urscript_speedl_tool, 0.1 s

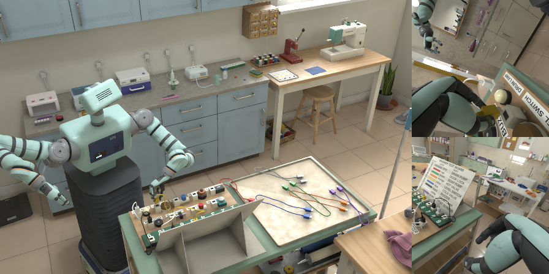R -576 1075 1200, 39 86 32, 64 0 -77, 16, tips 12 20 104, 13 59 105, 6 36 62. L -250 1234 1380, -4 92 -39, 88 21 43, 6, tips 14 -26 104, 13 -52 105, 5 -38 53. Base. Camera 1320, -1 55 84, 100 2 0

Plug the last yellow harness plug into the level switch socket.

speedl(in_tool([0.000, 0.000, 0.000, 0.00, 0.00, 0.00]), a=5) # right
rq_move(205) # right
set_thumb([0.000, 0.000, 0.000]) # right
set_index([0.000, 0.000, 0.000]) # right
set_middle([0.000, 0.000, 0.000]) # right
speedl(in_tool([-0.004, 0.002, 0.017, 0.04, 0.03, 0.12]), a=5) # left
rq_move(255) # left
set_thumb([0.000, 0.000, 0.000]) # left
set_index([0.000, 0.000, 0.000]) # left
set_middle([0.000, 0.000, 0.000]) # left
set_base([0.000, 0.000, 0.00])
